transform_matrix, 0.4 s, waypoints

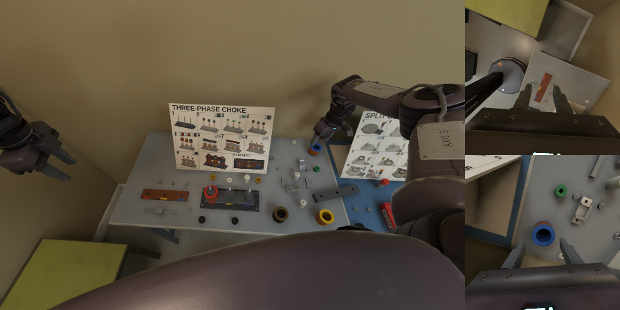R 528 -538 86, 0 0 -100, -11 99 0, 66. L 456 354 314, 0 0 -100, 100 -1 0, 41. Base. Camera 126 -18 711, 55 -14 -82, -24 -97 0
right matrix: -0.994 -0.111 0.001 0.528 -0.111 0.994 0.002 -0.538 -0.001 0.002 -1.000 0.086; gripper: 0.066
left matrix: 0.015 1.000 0.001 0.456 1.000 -0.015 -0.003 0.354 -0.003 0.001 -1.000 0.314; gripper: 0.041
base: 0.000 0.000 0.000

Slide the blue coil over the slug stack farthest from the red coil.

right matrix: -0.995 -0.102 -0.002 0.524 -0.102 0.995 -0.007 -0.535 0.003 -0.006 -1.000 0.037
left matrix: 0.015 1.000 0.000 0.456 1.000 -0.015 -0.004 0.354 -0.004 0.000 -1.000 0.314
